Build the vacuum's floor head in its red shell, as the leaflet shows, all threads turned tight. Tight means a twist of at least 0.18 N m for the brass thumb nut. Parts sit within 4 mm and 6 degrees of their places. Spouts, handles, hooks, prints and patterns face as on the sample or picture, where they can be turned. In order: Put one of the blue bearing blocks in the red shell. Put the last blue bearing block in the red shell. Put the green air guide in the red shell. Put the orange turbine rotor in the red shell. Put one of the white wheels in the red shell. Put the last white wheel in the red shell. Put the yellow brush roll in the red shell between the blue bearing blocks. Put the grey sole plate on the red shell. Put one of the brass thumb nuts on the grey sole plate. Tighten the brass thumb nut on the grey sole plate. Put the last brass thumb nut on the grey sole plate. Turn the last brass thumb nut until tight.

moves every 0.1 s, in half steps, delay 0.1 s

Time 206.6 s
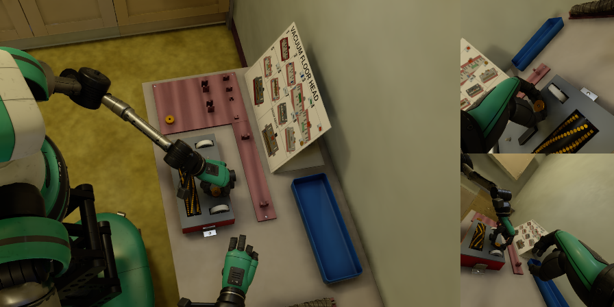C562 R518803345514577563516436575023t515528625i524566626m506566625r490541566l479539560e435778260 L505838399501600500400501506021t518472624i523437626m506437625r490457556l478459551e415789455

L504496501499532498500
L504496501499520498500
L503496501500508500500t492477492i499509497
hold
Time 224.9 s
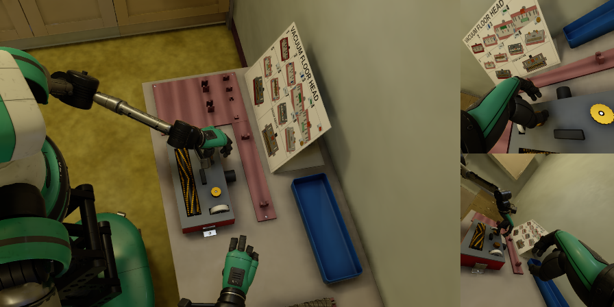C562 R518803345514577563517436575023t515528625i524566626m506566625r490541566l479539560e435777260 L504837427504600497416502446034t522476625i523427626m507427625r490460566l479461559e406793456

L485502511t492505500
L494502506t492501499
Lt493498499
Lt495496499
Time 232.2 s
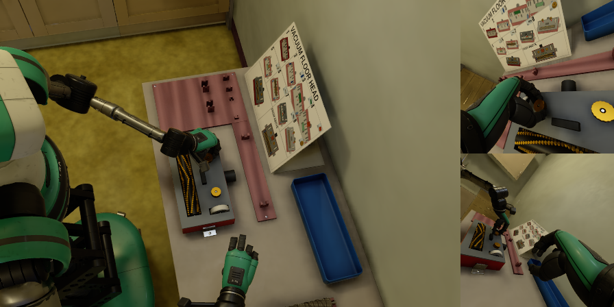C562 R518803345514577563516436575023t515528625i524566626m506566625r490541566l479539560e435778260 L498837427505600499426503433020t518472624i524436626m506436625r490459558l479459553e405795454

L504498499502540499500
L504498499501536497500
L504498499501524497500t496479493r499499499
hold
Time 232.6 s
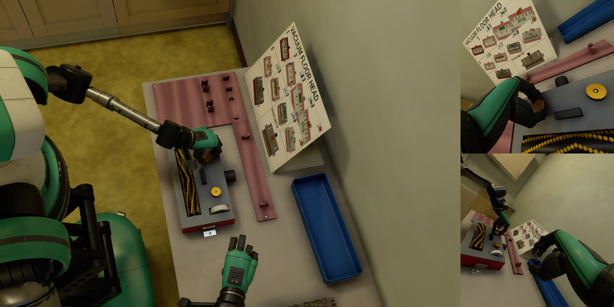C562 R518803345514577563516436575023t515528625i524566626m506566625r490541566l479539560e435778260 L498838427504600499411504455020t519472624i523436626m505437624r490458556l478459551e402792461

Lt494479493
hold
Lt494484495i499510497m501504498
Lt498495499i500503499m500501499
Lt500501500i500499500m500499500
L503498497t500501500i500498500m500499500
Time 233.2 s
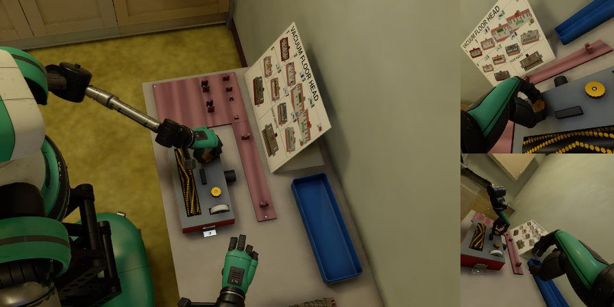C562 R518803345514577563516436575023t515528625i524566626m506566625r490541566l479539560e435778260 L498837427505600499410504456022t519473624i524436626m505436624r490458556l478459551e401791461

Lt500501500i500497500m500498500
Lt501501500i500497500m500498500
Lt500505500i500493500m500494500r500501501l500501501
Lt498509500i500491500m500491501r501503503l501502503
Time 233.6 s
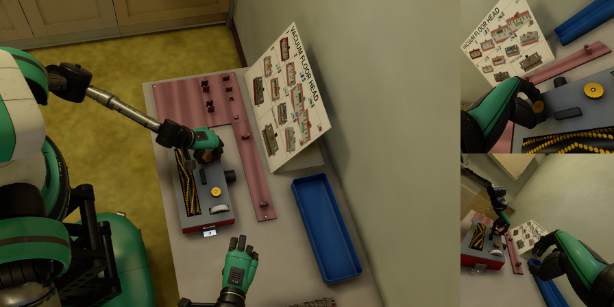C562 R518803345514577563516436575023t515528625i524566626m506566625r490541566l479539560e435778260 L499837427505600499410504457027t519475625i524433626m505434625r490458556l478459551e401791461

Lt497507500m501492501r500502506l501502505
Lt497503500
Lt498500500m501498500
Lr500500502l500500502
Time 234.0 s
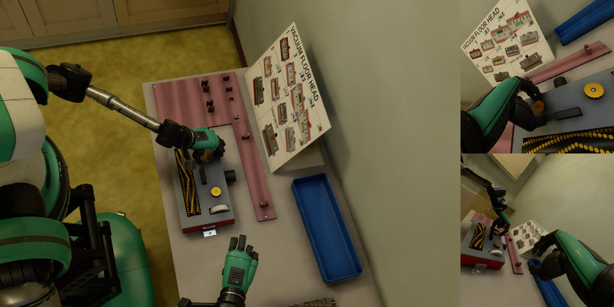C562 R518803345514577563516436575023t515528625i524566626m506566625r490541566l479539560e435778260 L499837427505600500410504457042t516482625i524425626m506425625r490460562l479461556e401791461

Lt498500500r500500502
Lr500500502l500500502
Lr500500502
Lr500500502l501500502
Lr500500502
Lt499497500i500504500m500503500
L496500501t500494500i500506500m500505500
L494500502i500506500m500505500
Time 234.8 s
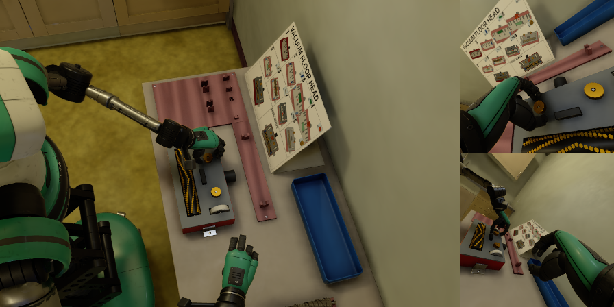C562 R518803345514577563516436575023t515528625i524566626m506566625r490541566l479539560e435778260 L499837427505600499410504457040t515481625i524426626m506426625r490460566l479461559e401791461

Lt500495500i500506500m500505500
Lt500495500i500506500m500505500
Lt500495500i500506500m500505500
Lt500495500i500506500m500505500
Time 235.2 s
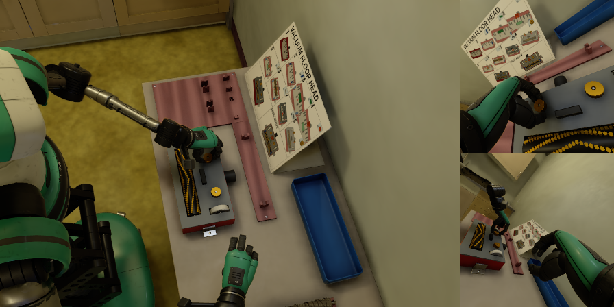C562 R518803345514577563516436575023t515528625i524566626m506566625r490541566l479539560e435778260 L498837427505600500410504457027t515475625i524434626m506432625r490460566l479461559e401791462

Lt500499500i500501500m500505500
Lt500494499i500504499m500502499
Lt501486496i499508497m500505497r500499498l500500498
Lt502478493i498512496m500509496r500500497
Lt502478493i498512496l501500497
Lt502478493i498513496m499510496r500500497
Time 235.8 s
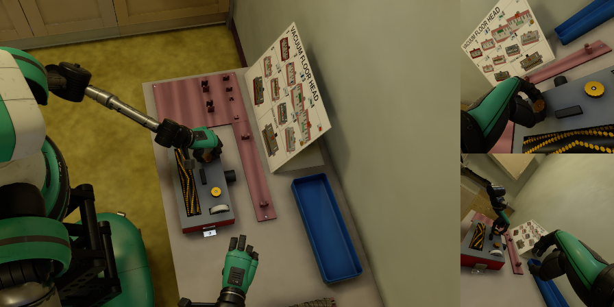C562 R518803345514577563516436575023t515528625i524566626m506566625r490541566l479539560e435778260 L498837427505600500410504457022t515472624i524436626m506435625r490459564l479461558e401791462

Lr500500497l501499497
hold
L500500500500502500500r500500497l500500498
L500500500500516500500l500500498e497488518
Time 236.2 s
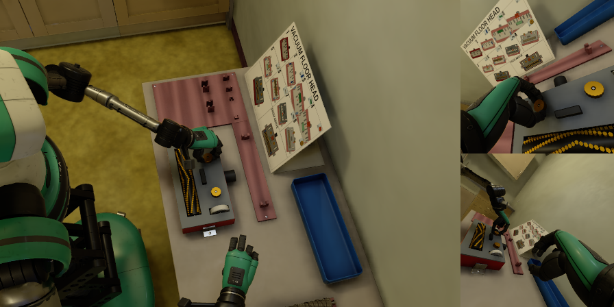C562 R518803345514577563516436575023t515528625i524566626m506566625r490541566l479539560e435778260 L498837427505600499410504457021t515472624i524436626m506435625r490460561l479460555e401791462

L500498500502530499500
L502498499502536499500t501481494i498511497m500509497r500499497l500499498
L502498499502538499500t500479493i498513496m500509497l500499498
L501498497501538497500t499478493
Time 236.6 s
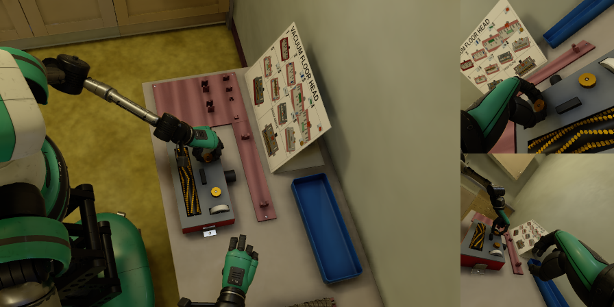C562 R518803345514577563516436575023t515528625i524566626m506566625r490541566l479539560e435778260 L498837427504600500403504477021t518472624i524436626m505436625r490459558l479460552e400788466

L503498497501534497500t498478493r500499499l500499499
L503498497499522498500t496479493m501507497
hold
Lt493478493r499498499
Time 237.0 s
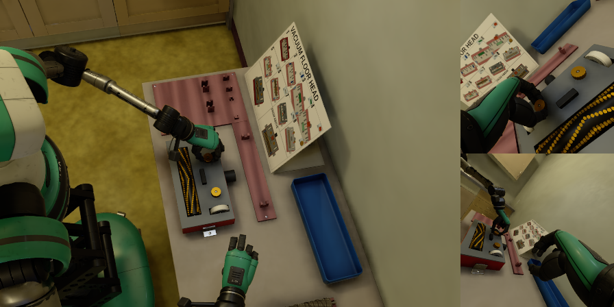C562 R518803345514577563516436575023t515528625i524566626m506566625r490541566l479539560e435778260 L498838428505600499400505496020t520472624i524436626m505438624r490458556l478459551e399785470

L503498495500502500500
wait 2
Lt494484495i498509497m501504498
Lt498494498i499503499m500502499
Lt500501500i500499500m500499500
Lt500501500m500499500
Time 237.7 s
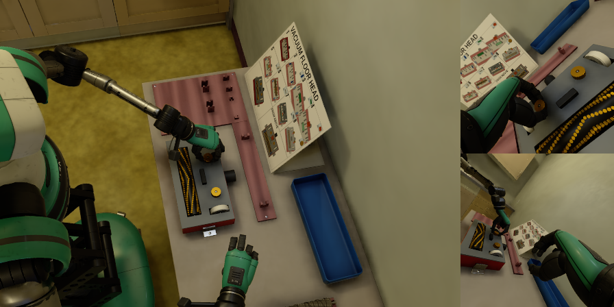C562 R518803345514577563516436575023t515528625i524566626m506566625r490541566l479539560e435778260 L498837428505600499400505497021t520473624i524436626m505437625r490457556l478458551e399785471

Lt500501500i501498500m500498500
Lt500501500i500497500m500498500
Lt499504500i500493500m500494500r500501501l500501501
Lt497509500i500490500m501488500r500501502l500500503
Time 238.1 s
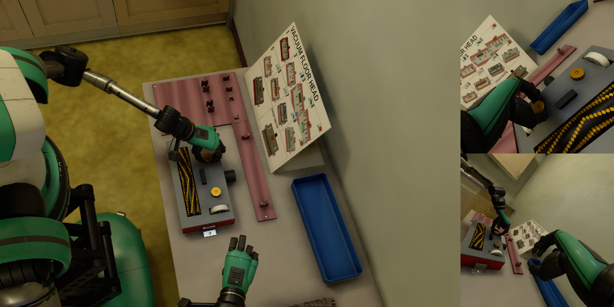C562 R518803345514577563516436575023t515528625i524566626m506566625r490541566l479539560e435778260 L498837427505600499400505497026t519476625i524434626m505435625r490457556l478458551e399785470

Lt497507500i500492500m501491500r500502506l500501503
Lt497504500r500501504l501502506
Lt498500500r501503504
Lr500501505l500500503
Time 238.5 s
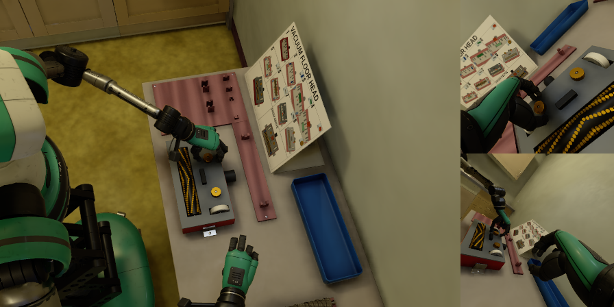C562 R518803345514577563516436575023t515528625i524566626m506566625r490541566l479539560e435778260 L498837427505600499400505497043t517483625i524425626m506425625r490459560l478460555e399785470

Lt498499500l500500502
hold
hold
L498476501t499500499r500500501l501500501
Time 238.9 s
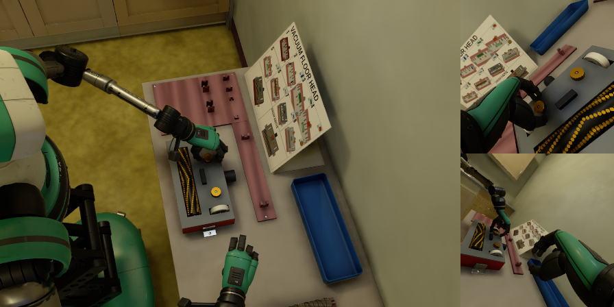C562 R518803345514577563516436575023t515528625i524566626m506566625r490541566l479539560e435778260 L498837427505600499400505497042t515482625i524425626m506425625r490460565l478461559e399785470

L499452503
L498436507504500492500
L498432513508502485500t501500500e489476525
L497436530512502479500
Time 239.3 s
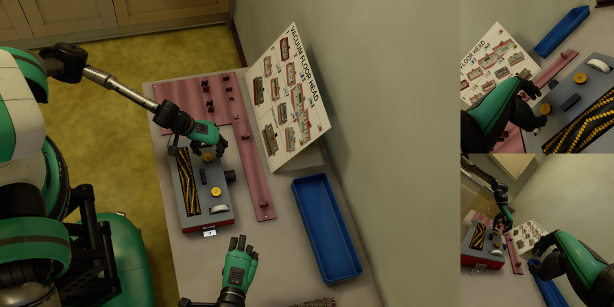C562 R518803345514577563516436575023t515528625i524566626m506566625r490541566l479539560e435778260 L498829428507600500400507497042t514482624i524425626m506425625r490460566l479461559e399783473

L500446544513502475500
L500460557512504471500
L500468565513504470500
L502474569513502470500
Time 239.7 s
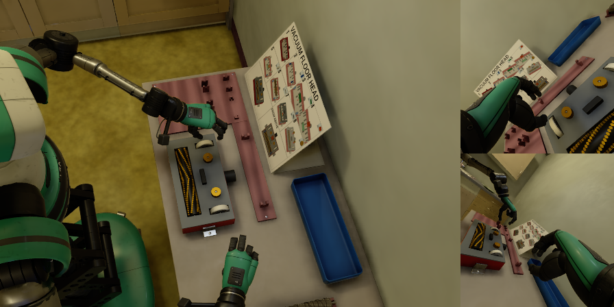C562 R518803345514577563516436575023t515528625i524566626m506566625r490541566l479539560e435777260 L499817437525596508403525501042t515482624i524425626m506425625r490460566l479461559e392777479

L503480568513500470500
L502482571513502470500
L502484571513502470500
L502484569511502475500
